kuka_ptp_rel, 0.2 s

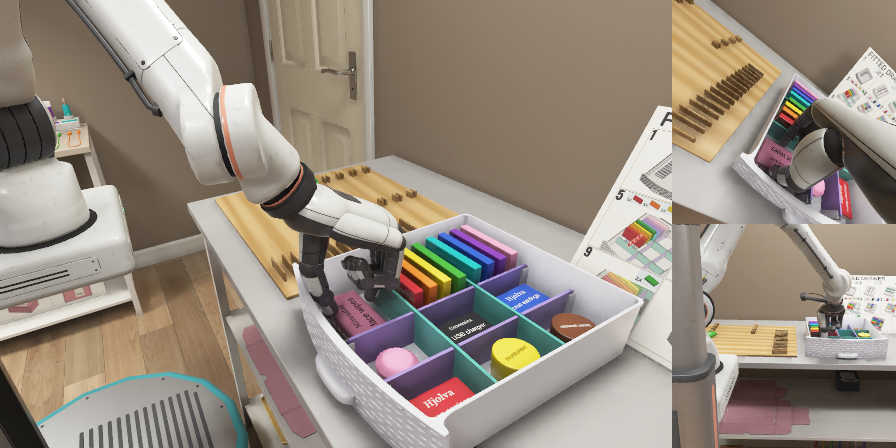R joints 60 25 111 46 45 -116, 442 -410 49, 1 1 -100, 100 -1 1, 24, tips 21 35 177, 21 99 178, 9 62 104, -14 57 93, -30 55 83. Torso joints 482. Base. Camera 214 -832 406, 40 80 -45, 88 -47 -5

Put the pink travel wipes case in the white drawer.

PTP_REL {A1 -0.04, A2 -0.08, A3 -0.01, A4 -0.09, A5 0.03, A6 0.13}
GRIP(23.8)
SET_little({little_x -0.3, little_y -0.1, little_z 1.3})
